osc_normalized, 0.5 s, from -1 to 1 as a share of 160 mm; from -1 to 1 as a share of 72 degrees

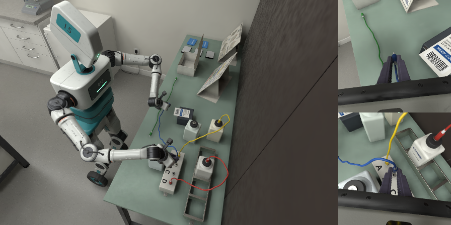R 686 -144 158, 31 49 -82, 84 -54 0, 14. L 462 316 65, 17 69 -70, 96 -27 -3, 15. Base. Camera 807 -699 1217, -20 62 -76, 93 36 5

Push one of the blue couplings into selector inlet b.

[0.006, -0.005, -0.111, -0.008, 0.003, -0.001, 1.00, -0.030, 0.091, -0.255, 0.055, -0.032, 0.027, 1.00, 0.000, 0.000, 0.000]
